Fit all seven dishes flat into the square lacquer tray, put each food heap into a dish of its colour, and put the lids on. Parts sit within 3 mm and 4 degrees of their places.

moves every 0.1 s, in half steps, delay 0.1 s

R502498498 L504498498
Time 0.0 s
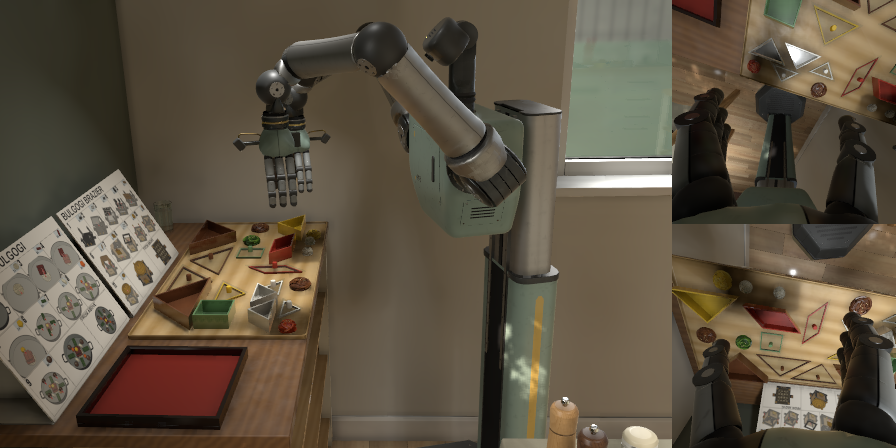C519 R466625726500600500520500402126t500425645i523574647m500574647r477574647e522535774 L463607637501600500480500598126t500576645i523426647m500426647r477426647e518526584

R502494498 L504496498
R504486498e498488498 L502486498e498490502
R504474500e496474498 L502474498e496476502
R504462500e496462498 L504462498e496464502
R504452498e498456498 L504454498e498458504
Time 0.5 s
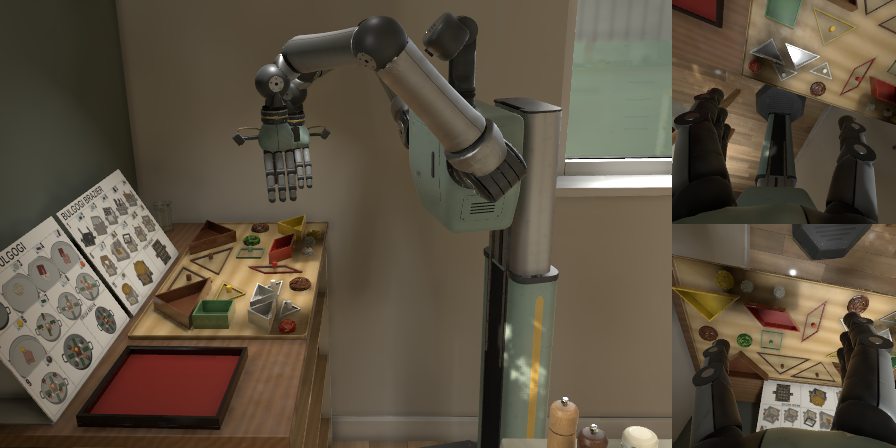C519 R466619726500600500520500402126t500425645i523574647m500574647r477574647e522529774 L463602637501600500480500598126t500576645i523426647m500426647r477426647e518521584

R502444498e500454496 L504446498e502454506
R502448498e498454496 L504450500e500456506
R504454498e498456496 L504454500e498458504
R502456498e496458496 L502456498e498460502
R502460498e496460498 L502460498e496462502
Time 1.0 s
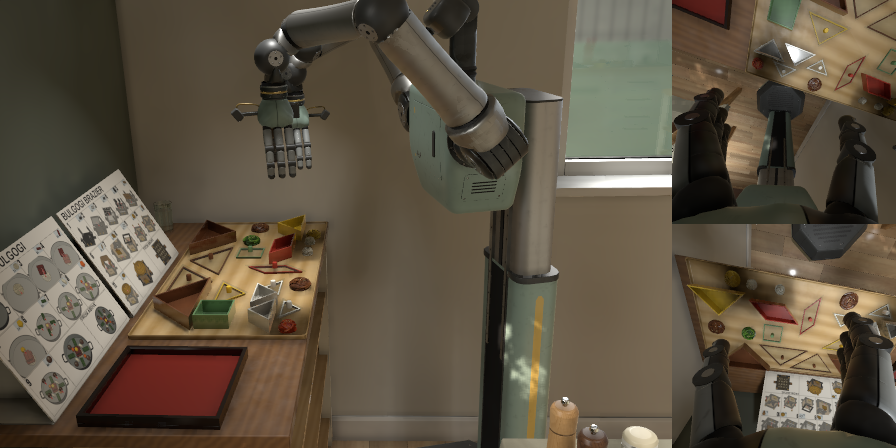C519 R466607726500600500520500402126t500425645i523574647m500574647r477574647e523519774 L463590637501600500480500598126t500576645i523426647m500426647r477426647e519511584

R504462498e496460498 L504462498e496462502
R504458500e496460498 L504460498e498460502
R504456500e496458498 L504458498e498460502
R504456498e496458496 L504456498e498460502
R502456498e496456496 L502454498e498460502
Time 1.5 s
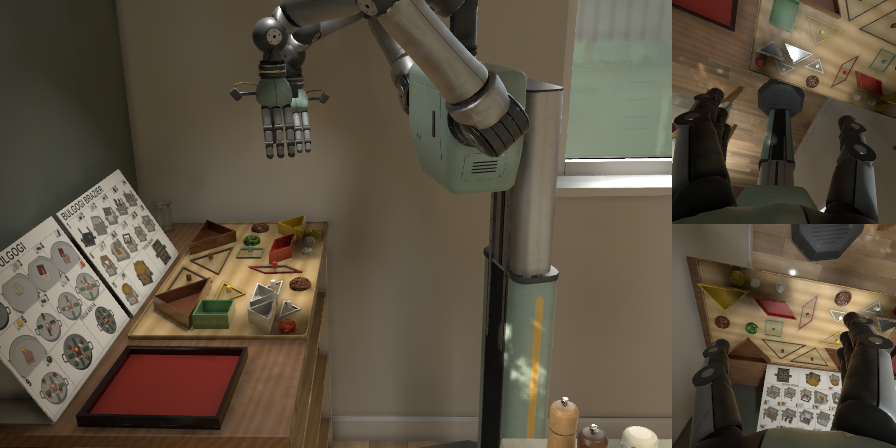C519 R466595726500600500520500402126t500425645i523574647m500574647r477574647e523506774 L463577637501600500480500598126t500576645i523426647m500426647r477426647e519497584

R502458498e496458498 L502458498e496462502
R502456498e496458498 L504458498e496460502
R504456498e496458498 L504458498e498458502
R504464498e494460498 L504464498e496462500
R504474498e492468498 L504474498e492472498
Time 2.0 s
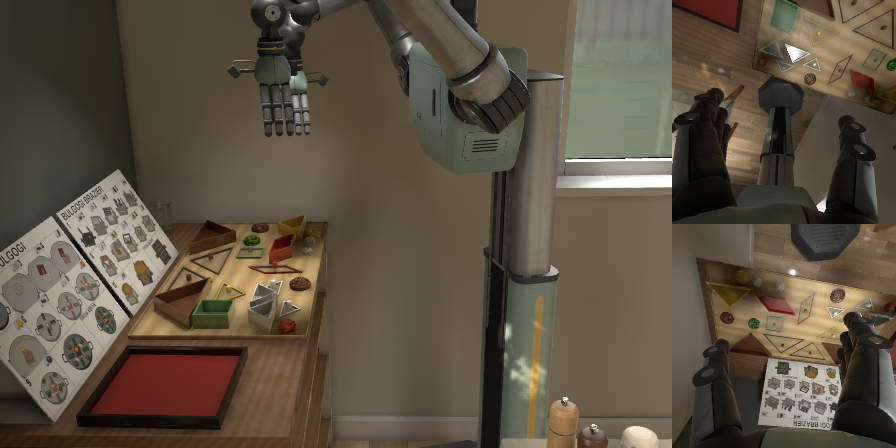C519 R466584726500600500520500402126t500425645i523574647m500574647r477574647e523496774 L463567637501600500480500598126t500576645i523426647m500426647r477426647e519488584

Re494484498 Le494486500
hold
hold
hold
hold
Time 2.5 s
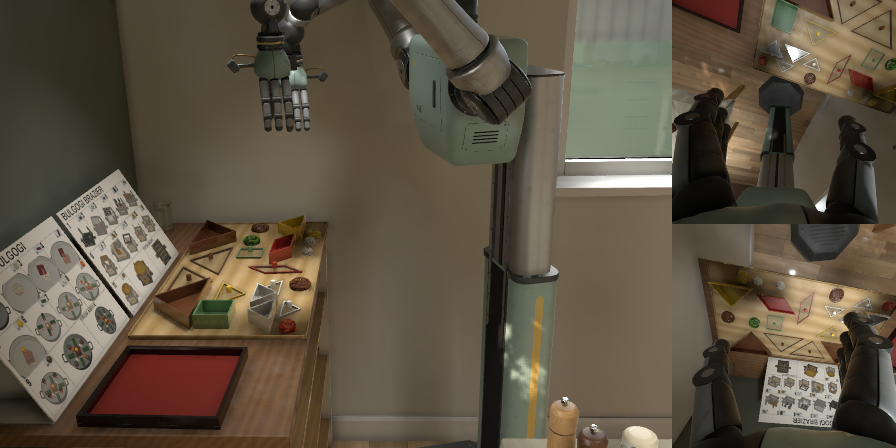C519 R466582726500600500520500402126t500425645i523574647m500574647r477574647e522492774 L462565637501600500480500598126t500576645i523426647m500426647r477426647e518484584

hold
R504496498 B501501504
B505504514
L502498496 B509507526
B513511538
B516515549
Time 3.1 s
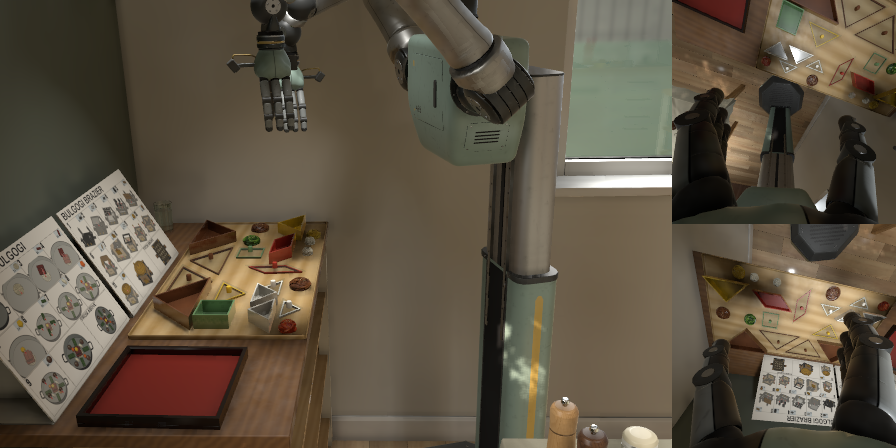C519 R461582718500600500525500403126t500425645i523574647m500574647r477574647e511492765 L462565628500600500474500597126t500576645i523426647m500426647r477426647e521484576

B519517558
B521519567
B522521570
B523522573
B523522575
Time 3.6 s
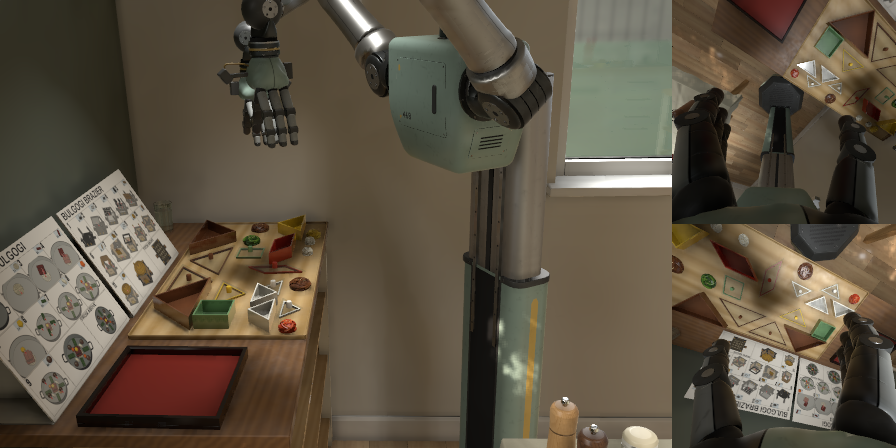C519 R443582678501600500545500411126t500425645i523574647m500574647r477574647e485492740 L464565591501600500454500589126t500576645i523426647m500426647r477426647e532484555

B523521573
B523521572
B521519565
B518517557
B515515549
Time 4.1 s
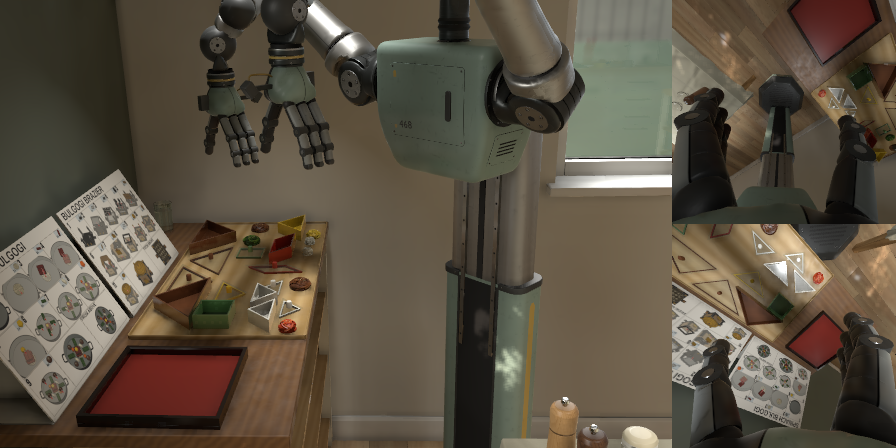C519 R435582626500600501568500427126t500425645i523574647m500574647r477574647e458492696 L478565547501600501432500573126t500576645i523426647m500426647r477426647e553484532

B512511539
B509507527
B505503514
hold
hold
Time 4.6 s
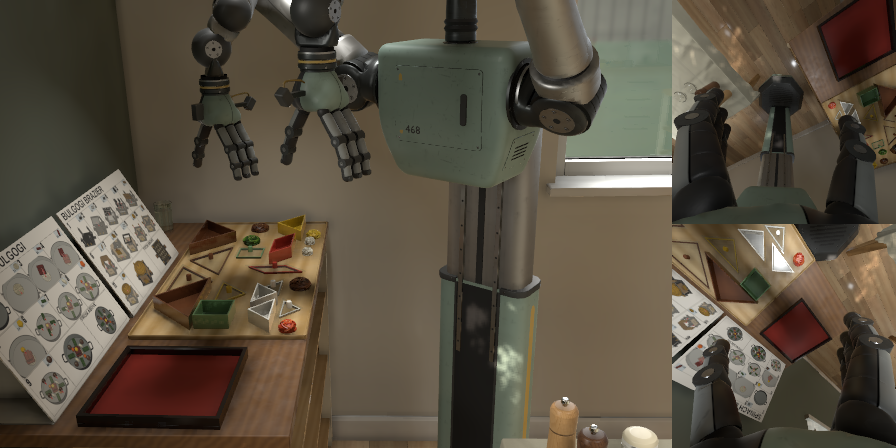C519 R436582600500600501577501436126t500425645i523574647m500574647r477574647e449492674 L490565528500600501423500563126t500576645i523426647m500426647r477426647e566483523

hold
hold
hold
hold
hold
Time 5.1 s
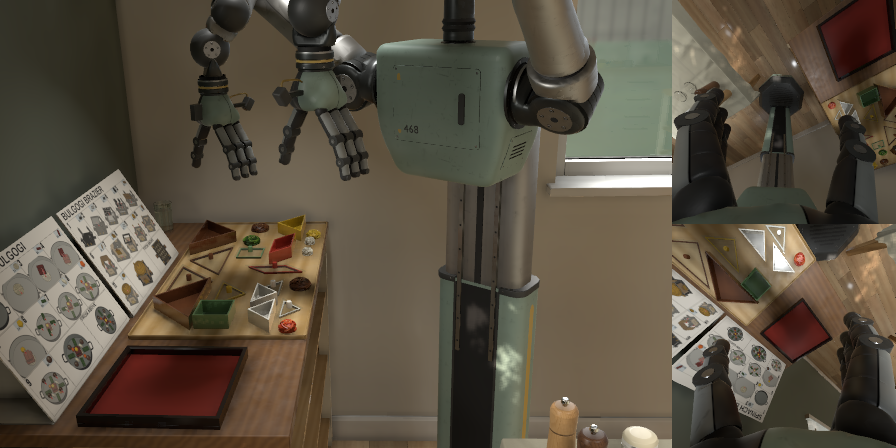C519 R436582601500600501577500436126t500425645i523574647m500574647r477574647e449492673 L489565529501600500423500563126t500576645i523426647m500426647r477426647e565484523

hold
R502498504
hold
E491500
E468500
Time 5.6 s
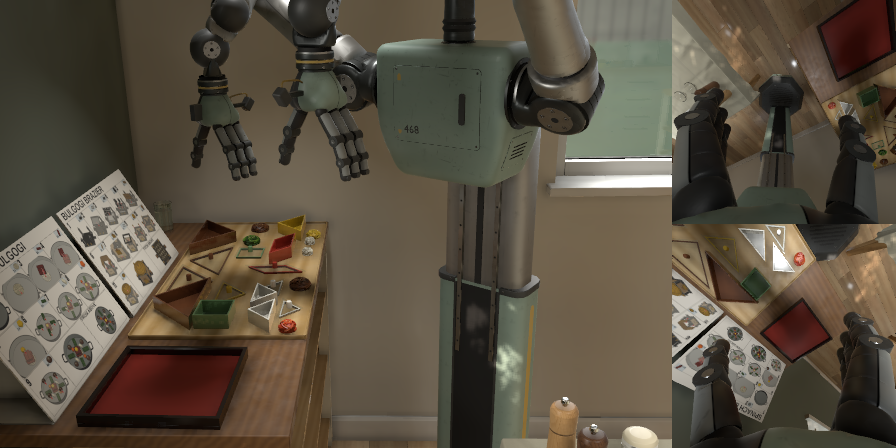C519 R436582601500600500577500436126t500425645i523574647m500574647r477574647e449492674 L489565529501600500423500563126t500576645i523426647m500426647r477426647e565484523

E435500
E406500
E391500
R504498502 E396500
E420500
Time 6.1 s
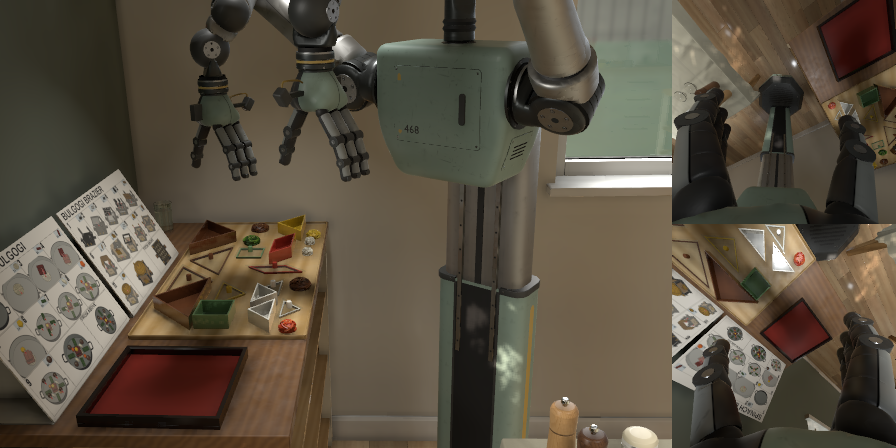C519 R436582601500600501577500436126t500425645i523574647m500574647r477574647e449492673 L489565529500600501423500563126t500576645i523426647m500426647r477426647e565484523

E453500
hold
hold
hold
hold
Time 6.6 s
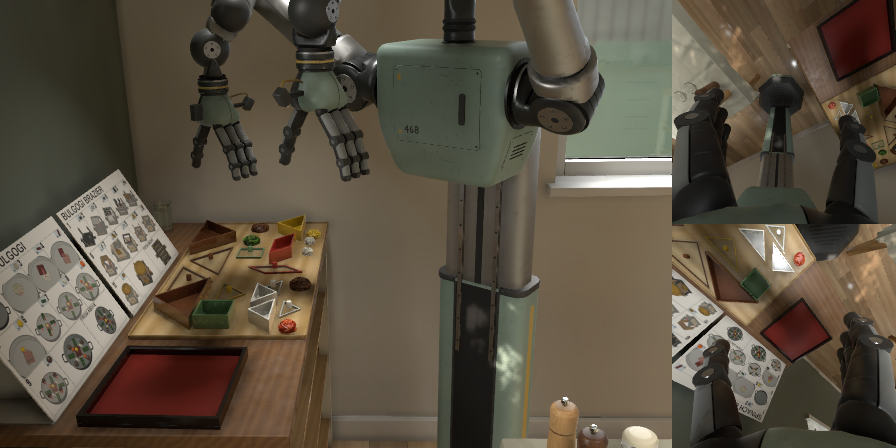C519 R436582601500600500577500436126t500425645i523574647m500574647r477574647e449492673 L489565529500600500423500563126t500576645i523426647m500426647r477426647e565484523

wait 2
R494512512t500502500i500498500m500498500r500498500 L522504490500498500500
R482528526500498500500t500506500i500494500m500494500r500494500 L542512479500496500500
R473544540500496500500t500509500i500491500m500491500r500491500 L560516469500494500500
R463556555500494502500t500510500i500490500m500490500r500490500 L571518463500494500500
R455566567500492502500t500509500i500490500m500490500r500490500e493536538 L575520461500492500500
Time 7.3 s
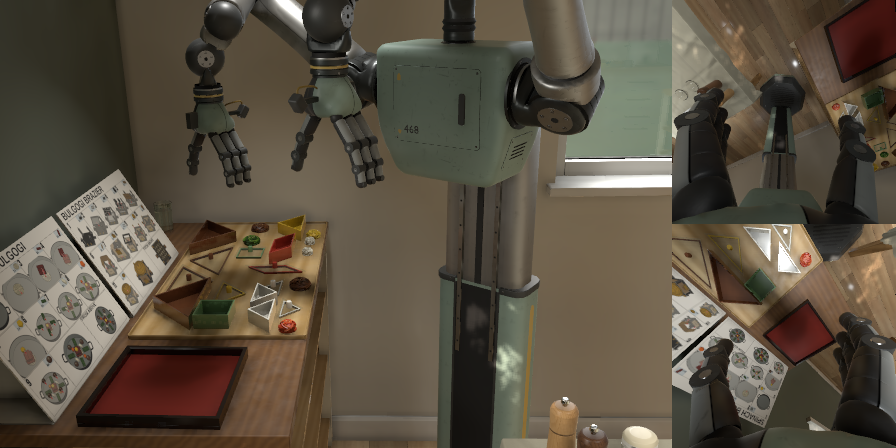C519 R430590608500600500578500438116t500432646i523566647m500566647r477566647e446500680 L498568523500600500421500561126t500576645i523426647m500426647r477426647e576485515

R451572579500492502500t500508499i500490499m500490499r500490499e501532540 L575522461500490500500
R453572587502492502500t500506499i500489499m500489499r500489499 L575522461500490500500
R455572593502490502500t500506500i500489500m500489500r500489500 L577522461500488500500
R459568595500490502500t500507500i500489500m500489500r500489500 L575520461500488500500
R464566601500490502500t500508499i500489500m500489500r500489500 L577522459500488498500
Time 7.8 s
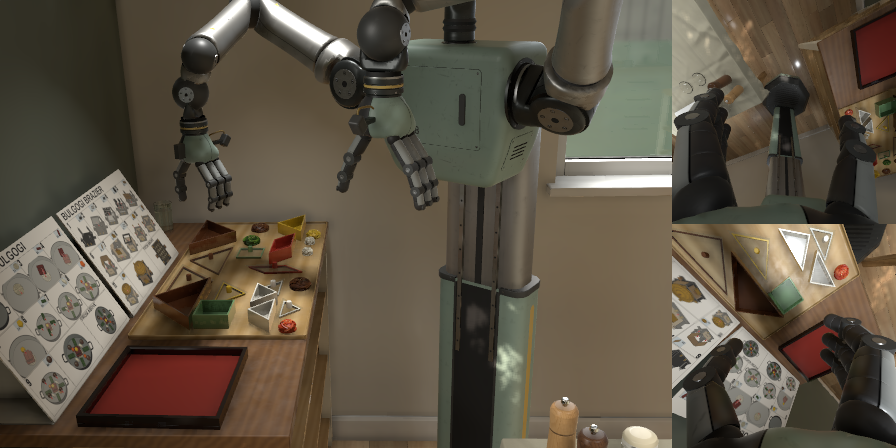C519 R416610631500600500583500445089t500442645i523549646m500549646r477549646e448511694 L518574512500600500415500553126t500576645i523426647m500426647r477426647e595490505

R472560602502488504500t500509500i500489500m500489500r500489500 L577520459500486498500e562516485
R476558608502488504500t500510500i500489500m500489500r500489500 L577522459500486500500e564518487
R482558612502488502500t500510500i500489500m500489500r500489500 L577522459500486500500e566524487
R486554612502488502500t500510500i500488500m500488500r500488500 L575522459500488500500e562526489
R494548614500488502500t500510500i500488500m500488500r500488500 L573522461498488500500
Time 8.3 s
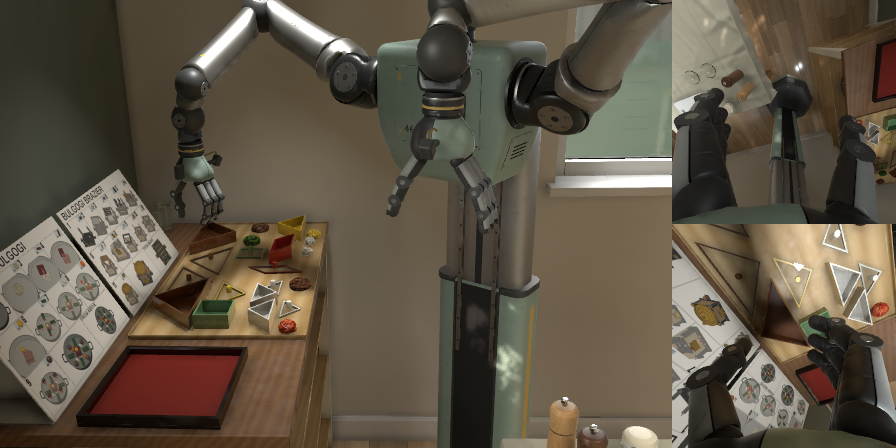C519 R408627660499600501589501454060t500455645i523532647m500532647r477532647e454510700 L539580500500600501409499541126t500576645i523426647m500426647r477426647e615496501

R498546618500488502500t500510500i500488500m500488500r500488500 L575520459498486498500
R506544618500486502500t500511500i500489500m500489500r500489500 L577520461500488498500
R514540618500486504500t500512500i500495500m500495500r500495500 L575522461500488500500
R520536618500488504500t500512500i500496500m500496500r500496500 L575522459498490500500
R526534620502488502500t500512500 L577522459498490498500e554534505
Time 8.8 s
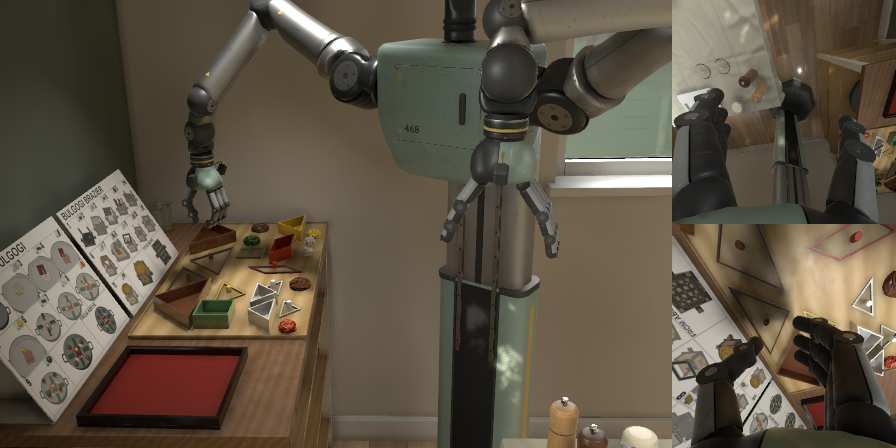C519 R408639689498600501594502465032t500468645i523518647m500518647r477518647e457509703 L556586490500600501405500531126t500576645i523426647m500426647r477426647e629504500

R534530615502488502500t500503499 L573522461500492498500e548524511
R538528615500488502500t500513496i500492498m500492498r500492498 L565520463500492500500e544518515
R546528617500486502500t500503500i500499500m500499500r500499500 L556516469e534512515
R552524613500488502500t500503500i500501500m500501500r500501500 L540510481e520506510
R558520611500488502500t500504499i500499500m500499500r500499500 L522504490498498498500e508500504
